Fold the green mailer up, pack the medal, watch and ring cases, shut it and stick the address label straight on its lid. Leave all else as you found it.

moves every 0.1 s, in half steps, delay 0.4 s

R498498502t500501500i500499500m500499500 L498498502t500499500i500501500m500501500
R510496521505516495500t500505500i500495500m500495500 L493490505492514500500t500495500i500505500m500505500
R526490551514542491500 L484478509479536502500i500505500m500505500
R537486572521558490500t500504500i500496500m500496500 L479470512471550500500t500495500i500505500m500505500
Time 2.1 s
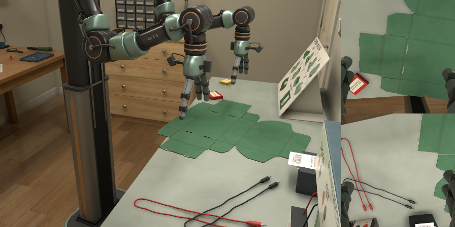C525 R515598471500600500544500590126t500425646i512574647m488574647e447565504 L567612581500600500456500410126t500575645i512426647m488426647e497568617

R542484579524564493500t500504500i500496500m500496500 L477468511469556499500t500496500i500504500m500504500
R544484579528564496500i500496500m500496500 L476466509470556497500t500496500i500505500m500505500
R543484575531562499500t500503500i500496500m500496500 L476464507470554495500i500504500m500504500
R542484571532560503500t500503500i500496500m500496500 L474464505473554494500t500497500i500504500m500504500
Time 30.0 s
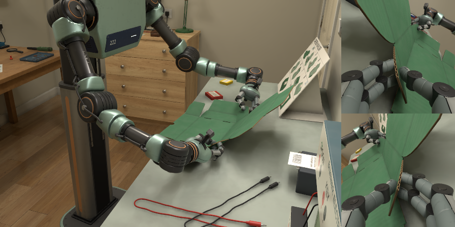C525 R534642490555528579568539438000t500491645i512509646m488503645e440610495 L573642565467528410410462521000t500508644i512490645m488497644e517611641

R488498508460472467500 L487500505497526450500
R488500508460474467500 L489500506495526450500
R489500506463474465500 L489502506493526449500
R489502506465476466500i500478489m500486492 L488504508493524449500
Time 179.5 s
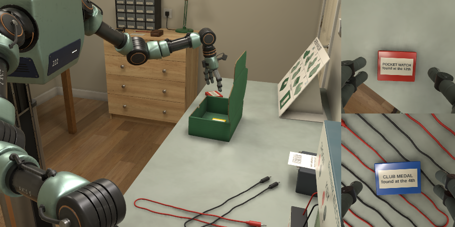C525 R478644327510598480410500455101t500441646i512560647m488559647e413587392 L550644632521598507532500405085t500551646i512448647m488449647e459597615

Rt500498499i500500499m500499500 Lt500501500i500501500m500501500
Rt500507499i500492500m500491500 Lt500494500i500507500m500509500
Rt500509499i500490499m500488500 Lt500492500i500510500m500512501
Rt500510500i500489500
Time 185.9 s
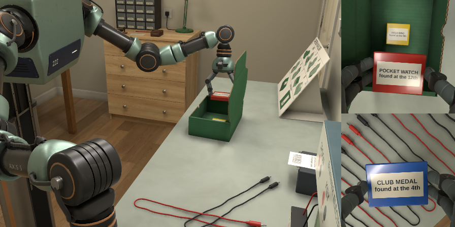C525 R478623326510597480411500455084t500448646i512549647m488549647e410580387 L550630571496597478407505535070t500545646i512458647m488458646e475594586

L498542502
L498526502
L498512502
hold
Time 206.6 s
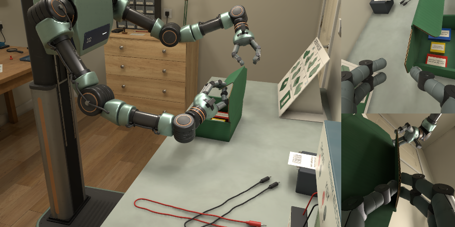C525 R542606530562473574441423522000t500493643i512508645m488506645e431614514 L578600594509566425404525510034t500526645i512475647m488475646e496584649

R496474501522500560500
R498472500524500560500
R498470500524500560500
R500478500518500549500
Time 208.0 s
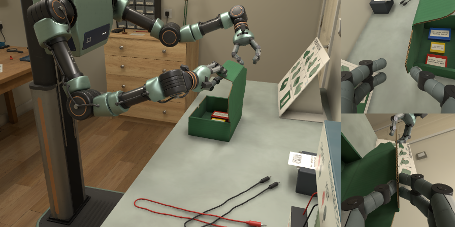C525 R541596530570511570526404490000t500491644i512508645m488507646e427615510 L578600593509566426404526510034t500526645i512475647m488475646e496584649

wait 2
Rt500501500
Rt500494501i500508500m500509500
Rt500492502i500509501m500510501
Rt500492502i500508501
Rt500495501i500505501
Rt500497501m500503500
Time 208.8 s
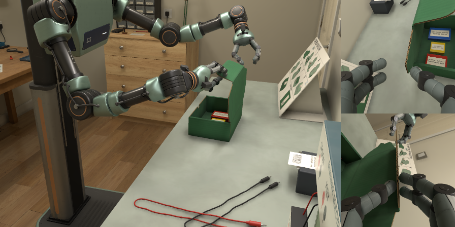C525 R541596530570511570526404490003t500489643i512510645m488509646e427615510 L578600593509566426404526510034t500526645i512475647m488475646e496584649

hold
R493498486t500495500i500504500m500504500
R485498458500498500500t500496500
R478498434501498506500t500495500i500505500m500505500
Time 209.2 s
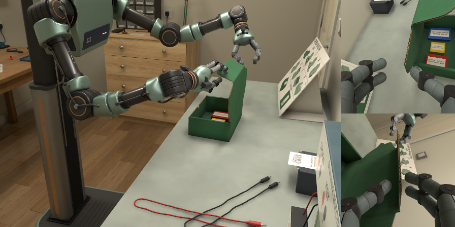C525 R541596530570511570526404490021t500481645i512519646m488518647e427615510 L578600594509566426404526510034t500526645i512475647m488475646e496584649

R478492425504498517500
R480484424511500533500
R485476427519500551500m500501500
R495478439519506562500
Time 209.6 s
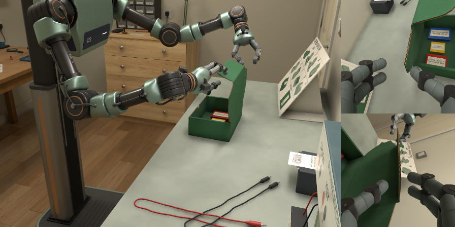C525 R538596522569513571528405490030t500476646i512523646m488523647e425612503 L578600594509566425404526510034t500526645i512475647m488475646e496584649

R505492458514518565500
R514506474509528563500
R521516490503536560500
R525520497501540560500
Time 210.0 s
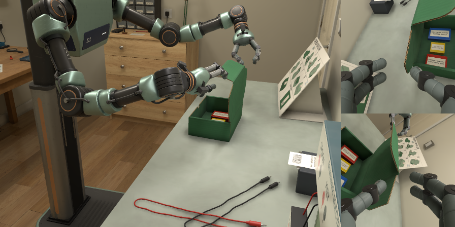C525 R535593506563527573558422478034t500474646i512525646m488525647e428603492 L578599593510566426404526510034t500526645i512475647m488475646e496584649

R527522498500540557500
R521518498500532547500
R508508500499518524500
R500500500
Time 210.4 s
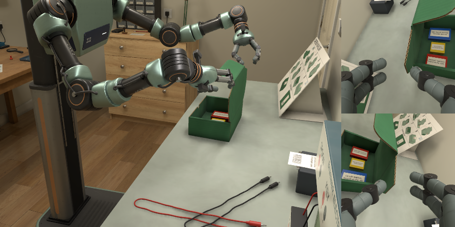C525 R539596502562549561578452460034t500474646i512525646m488525647e434600493 L578599593510566426404526510034t500526645i512475647m488475646e496584649

hold
hold
R500514516500502500500t500502500m500499500 L488514487498498498500t500499500i500501500m500501500
R505530532t500505498i500497499m500496499 L483530474t500495499i500503499m500503499
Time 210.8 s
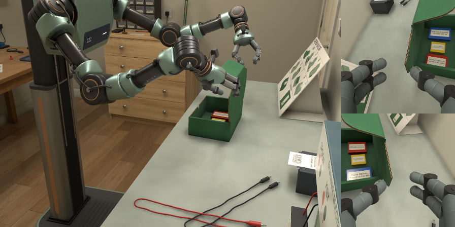C525 R543600501557565550579473445034t500474646i512525646m488525647e443597498 L578600594509566426404525510034t500526645i512475647m488475646e496584649

R506536536500502498500t500505500i500496500m500495500 L481536467498498498500t500495500i500505500m500505500
R505530532500502498500t500504500 L484530470t500496500
R506528530t500503501i500497501m500496501 L486528472t500496501i500504501m500504501
R507524526t500503500i500496500m500496500 L489522477t500496500i500504500m500504500
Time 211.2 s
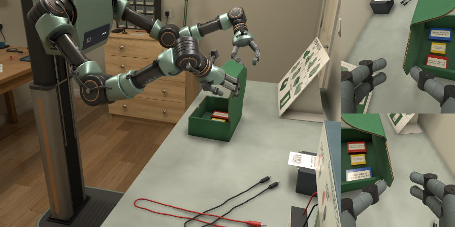C525 R543602503557565550579474444033t500475646i512525646m488525647e442598499 L576602591511566425404526510033t500526645i512475647m488475646e495586648

R505514515t500501500i500499500m500499500 L493514486t500497499m500502499
Rt500505499i500496499m500496499 L497504497t500499500m500502500
R498496502t500501500i500499500m500499500 Lt500497499i500503499m500502499
Rt500505499i500496499m500496499 Lt500498501i500503500m500502501
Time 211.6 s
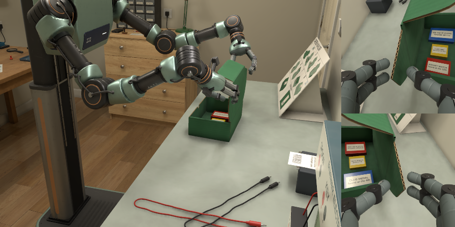C525 R545610511558565549578473443022t500480645i512520647m488519647e442603506 L573609584512565425404527509021t500519646i512481647m488481647e491592644

Rt500499500i500501500m500501500 Lt500498500i500502500m500501500
Rt500503499i500498499m500497499 Lt500495498i500504499m500504499
Rt500500501i500498501m500499501 Lt500498500i500501500m500501500
Rt500502500i500499500m500499500 Lt500501501
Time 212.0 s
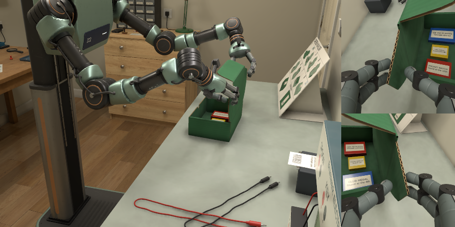C525 R546610511558565549578473443017t500483645i512518646m488517646e442603506 L573610584512565425404527509016t500517645i512484646m488483646e491592644

Rt500505498i500496499m500496499 Li500499501
Rt500499500i500500501m500499500 Lt500500501i500501500m500502500
Rt500501500i500499500m500498500 Lt500497499
Rt500499502i500499501m500500501 Lt500499500m500502500
Rt500501500i500498500m500499500 Li500501500
Rt500505498i500495498m500495498 Lt500498500i500503500m500503500
Rt500501500i500499500m500499500 Lt500497499i500502500m500501500
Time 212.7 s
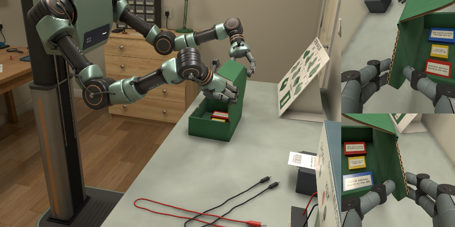C525 R546610511558565549578473444011t500486644i512515646m488514646e442603506 L573610584512565425404527509013t500515646i512486646m488485646e491592644

Rt500503499i500498499m500498499 Lt500498500m500502500
Rt500505498i500496499m500496499 Lt500497499i500502499m500502499
Rt500508497i500493498m500493498 Lt500501500i500499500m500499500
Rm500494498 Lt500501500i500501500m500501500
Rt500506498m500495498 Lt500497501i500503501m500503501
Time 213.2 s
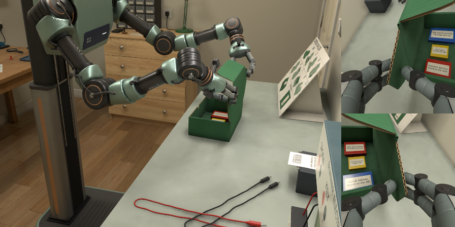C525 R546610511558565549578473444006t500489644i512512646m488512646e442603506 L573610584512565425404527509007t500512645i512488646m488488646e491592644

Rm500495498
Ri500495498 Lt500496500i500505500m500505500
Rt500506498m500494498 Li500506500m500506500
Lt500496498i500503498m500504498
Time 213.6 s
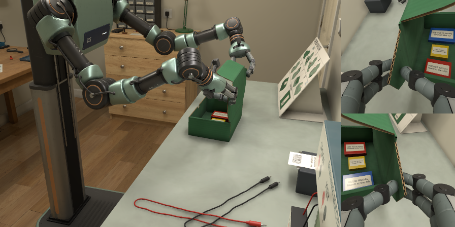C525 R546610511558565549578473444000t500492643i512509645m488509645e442603506 L573610584512565425404527509006t500512645i512489646m488489647e491592644

Lt500492496i500506497m500505497
Ri500494498 Lt500488495i500508496m500507496
Lt500489495
hold
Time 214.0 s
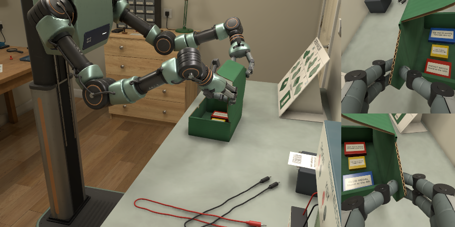C525 R546610511558565549578473444000t500493644i512509645m488509645e442603506 L573610584512565425404527509000t500509646i512492648m488492648e491592644

Lm500508496
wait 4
R500498502 L498496502
hold
hold
L498496502
hold
R495498503500504500500 L496496501500496500500
R488498508503518505500 L487496503501482506500
R481498512508534512500 L477496503501468515500
R478498518513540515500 L471496502500460520500
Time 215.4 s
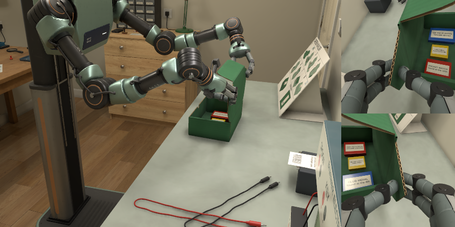C525 R546610511558565549578473444000t500493644i512509645m488509646e442603506 L573610584512565425404527509000t500508645i512492647m488492646e491592644

R479498520515538514500 L472498498497460522500
R483500521519538515500t500507497m500491497 L471498494495462523500
R485500523521538515500 L472498490492462525500t500491496m500511496
R488500528524536513500 L472500486489464524500
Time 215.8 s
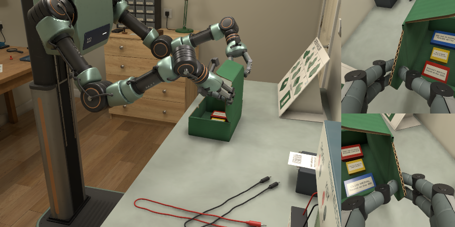C525 R543610513563567540566482427000t500493644i512508645m488510646e438608509 L570610585521567429402518489000t500507645i512493646m488490647e485599644

R489500530526536510500 L473500482487466524500
R492502529527536506500 L476500480483466523500
R494502527530536505500 L476500478481464522500
R498504528531532501500 L478502479477466520500i500509496
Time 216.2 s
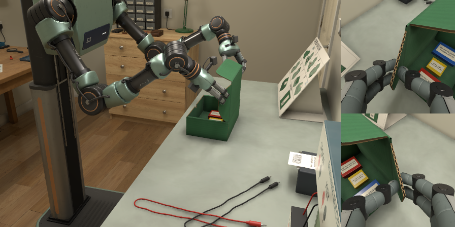C525 R540610516566568532546497411000t500494643i512509645m488511646e436611513 L566610584528569433407503463000t500506645i512492647m488490647e481604642

R502506529532532495500 L481502475472468516500
R502506529530532492500 L483504476468468513500
R500510529529530488500 L480506477470470508500m500508497
R487518524514518474500i500496499m500492497 L472514488474484488500
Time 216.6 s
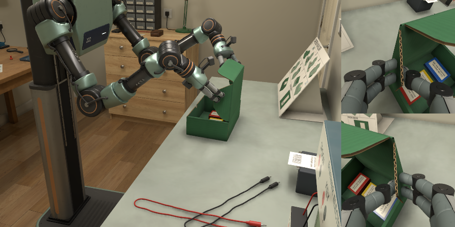C525 R539610522572564527518521404000t500493644i512509645m488510646e432617522 L561610581536564433423480439000t500508645i512492647m488492646e472611638

R471528520496504462500 L462526498478496469500
R465536521487498456500 L458532503480502459500
R467540519486498454500 L460538504481504457500
R471544518486498454500 L465542502481504457500
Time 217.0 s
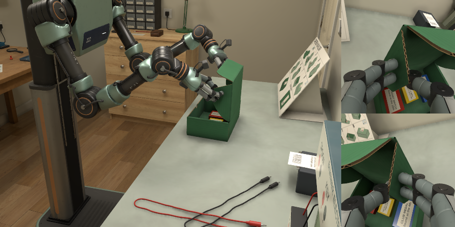C525 R538611527584550521502536407003t500490645i512509645m488511646e422623532 L557611578549551430437465431002t500509646i512492646m488490646e459618636

R476544515487496456500 L469544501482504459500
R481540510489496465500 L477540501485504466500
R489534506492498472500 L484534499488504473500
R492530507493496476500 L488532497489506477500
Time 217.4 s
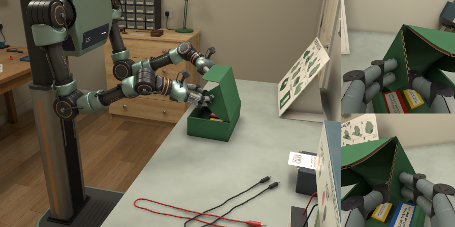C525 R530618530596522516511521403003t500490645i512510646m488511646e401628541 L549617580562523425428479434002t500509646i512491646m488489647e439626642

R493526505494498480500 L490528498492504480500
R497516503496498489500 L492518498
L495510497497504497500
hold
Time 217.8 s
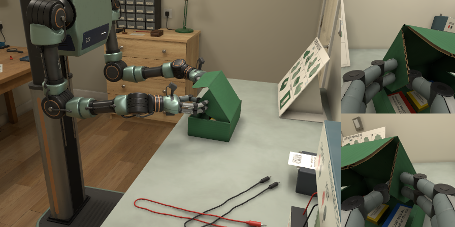C525 R527624532599501515515510402004t500491645i512511646m488512646e393628543 L546623581565502424424490436002t500509646i512491646m488489647e431627646

R501502504
Rt500506497i500496499m500493498 Lt500488494i500508497
Rt500501500i500499500m500498500
Rt500499500i500501500m500501500
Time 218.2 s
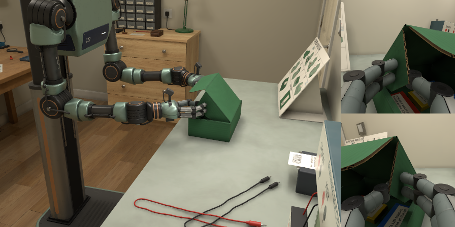C525 R526626532599496515515508401003t500491645i512511646m488512646e392628544 L545625582565496424424493435002t500509646i512491646m488489647e430627646

Rt500498500i500502500m500502500
Rt500498500i500502500m500502500
hold
Rt500494500i500505500m500505500
Rt500492500i500509500m500508500
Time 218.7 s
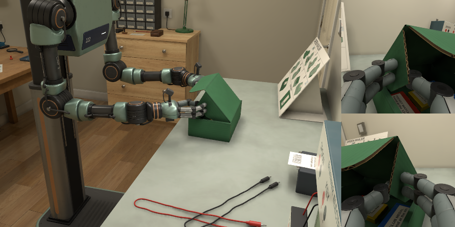C525 R526626532599496515515508402006t500489645i512512646m488513647e392628544 L545625582565496424424493435002t500509646i512492646m488489647e430627646

Rt500492500i500509500m500509499
Ri500507500
R498498498500498500500i500500501m500504500
R498500491500496500500
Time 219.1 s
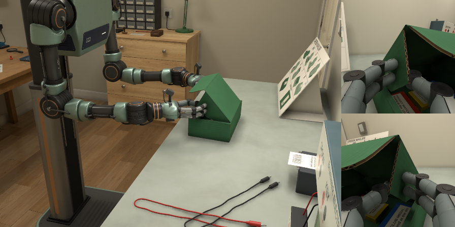C525 R526626532599496516516508402014t500485645i512516646m488517647e392628543 L545625582565496424424493436002t500509646i512492646m488489647e430627646

R490500490500494502500t500502500i500499500
R465500500495492503500t500505499i500497499m500496500
R445498508493492503500t500505498m500495499
R444494496493494503500t500501499i500499499m500497499
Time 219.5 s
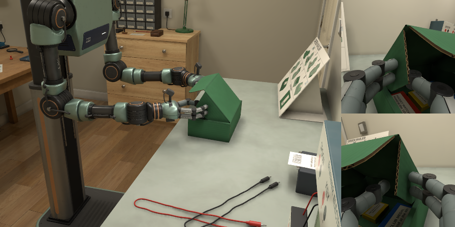C525 R526626532598497517517508402027t500479645i512523647m488525646e392628542 L545625581564496424424492436001t500509646i512492646m488489647e430627646

R454488476494496501500t500493500i500504500m500502500
R467486456t500489502i500507501m500505501
R481482449497494503500m500505501 Li500506498
R495474458493478513500t500491501i500508501m500507501
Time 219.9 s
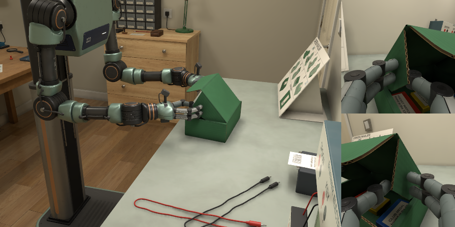C525 R518626532597499522522505403020t500483644i512520646m488522646e383627537 L545625581564496423423492436000t500509646i512492646m488490647e431627646

R511464470487460520500i500505500m500505500
R522462484482448527500t500493500i500507500m500507500
R528462494481444531500t500496500i500504500m500504500
R529460498481442533500t500494500i500507500m500507500
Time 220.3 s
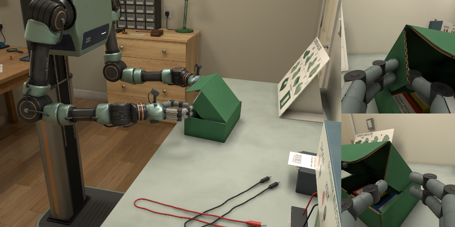C525 R512624524597502525525503403034t500474645i512525647m488525646e378625524 L545625581564496423423492436000t500509646i512493646m488490647e431627646

R529462500481444531500t500497500i500503500m500504500
R526464502479444530500t500493500i500507500m500507500
R528464504479444530500t500498500i500502500m500502500
R530464515481448529500t500494500i500506500m500506500
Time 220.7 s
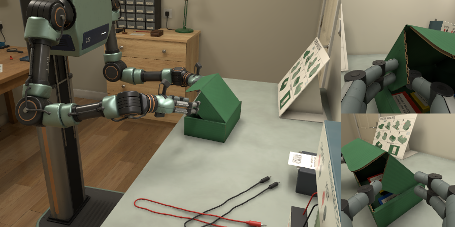C525 R517616520576526559561501421049t500466646i512532647m488532647e400616498 L545625581564496423423492436000t500509646i512492646m488490647e431627646

R528468529484454525500t500498500i500502500m500502500
R526480551488470516500t500498500i500503500m500502500
R522492568495488505500t500499500m500501500
R511500552498498500500
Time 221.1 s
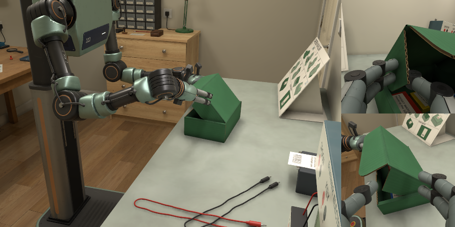C525 R523609520538549578587509452059t500461646i512538647m488538647e433606500 L545625581564496423423492436000t500509646i512493646m488490647e430627646

R504500521 L498502500
hold
hold
hold
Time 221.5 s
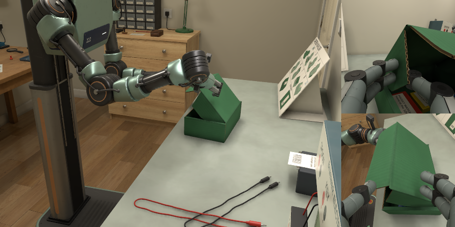C525 R528606532519556580593515468064t500459646i512540647m488540647e447601510 L545625581564496423423492437000t500509646i512493646m488490647e430627646

hold
R497502534496508491500t500502500i500499500m500499500
R494504562493514484500t500505499i500496499m500496499
R492504554495512485500t500501500i500499500m500499500
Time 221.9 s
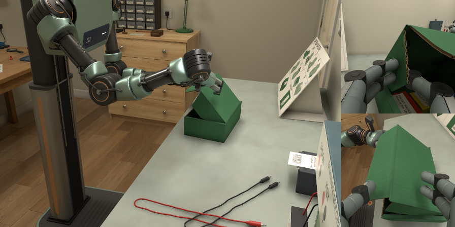C525 R528606533519557580593515467065t500458646i512541647m488540647e447601510 L545625581564496423423492437000t500509646i512493646m488490647e430627646

R494504525496506489500t500505500i500496500m500496500
R496508509498502491500t500503500
R497508505497500493500
R496508507497500493500t500506499i500495499m500495499
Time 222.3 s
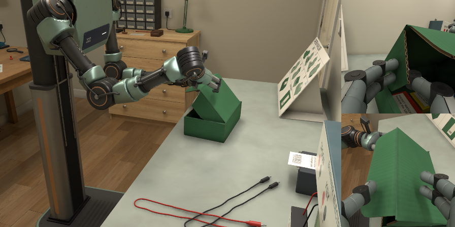C525 R528607541529557576592506460060t500461645i512538646m488538646e442608516 L545625581564496423423492437000t500509646i512493646m488490647e431627646

R496508507497500495500t500501500i500499500m500499500 Lt500491496i500504499m500508498
Rt500505500i500496500m500496500 Lt500497499i500501500m500503500
Rt500509499i500493500m500493500 Lt500501500i500499500m500499500
Rt500511498i500491499m500491499 Lt500502500i500498500m500498500
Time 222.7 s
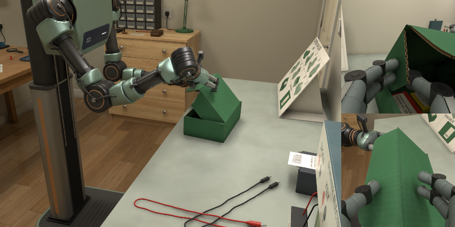C525 R528609543533557575591500459055t500464645i512536647m488536646e440610518 L545625581564496423423492437000t500509646i512493646m488490647e431627646

Rt500498500i500500501m500500501 Lt500503499i500497499m500497499
Rt500494501i500503500m500502500 Lt500504500i500496500m500496500
Rt500492501 Lt500503500m500496500
Rt500495501i500502500 Lt500503500i500497500m500499500
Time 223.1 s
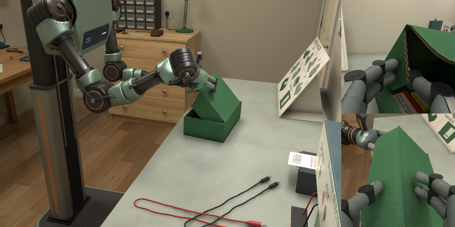C525 R528610544534558574591499459040t500472645i512529646m488530646e439611519 L545626581564497423423492437004t500511646i512491647m488488647e431627647

Lt500504500i500496500m500498500
Rt500501500 Lt500507500i500493500m500495500
Rt500501500i500499500
Rt500505499i500497500m500497500
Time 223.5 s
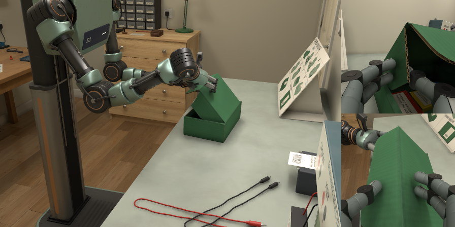C525 R528610543534558574591499459049t500466645i512531646m488532646e439611519 L545626581563497423423492437011t500514646i512488646m488485647e431627647

Rt500508498i500494499m500494499
Li500499500
Rt500505499 Li500499500
Rt500502500m500496500 L496498507
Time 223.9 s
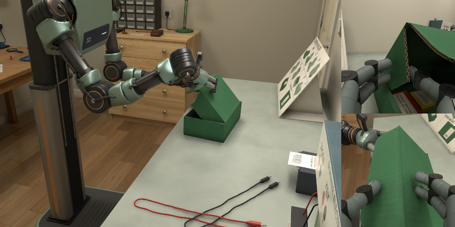C525 R528610543534558574591499459049t500466646i512531647m488532646e439611519 L545626581563497423423492437023t500521646i512481646m488481647e431627647

Rt500501501 L493498515t500501500i500499500m500499500
Rt500500501i500501501m500497500 L471498522
Rt500499501 L452496530
Rt500499500m500498500 L459492548
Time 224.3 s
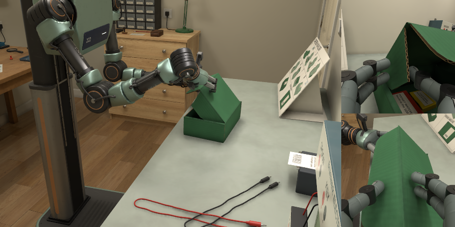C525 R528610543534558574591499459040t500471644i512526646m488531646e439611519 L545626581563497423423492437024t500521646i512480646m488480647e431627647

Ri500501500 L481484567500500500500
L500482584
R497502503499500496500t500499500 L508482584
R489510506493500484500i500501500m500498500 L507486553
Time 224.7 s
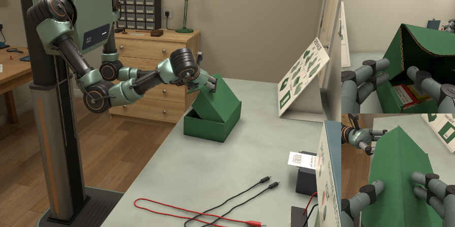C525 R528610543534558574591499459042t500470645i512527647m488531647e439611519 L539626587564497423423492437026t500522646i512480647m488479647e425628651

R482522508488500471500i500502500m500499500 L500494518
R480526506485500464500
R483524504484500462500i500499500
R489522504484500462500t500503500i500496500m500497500
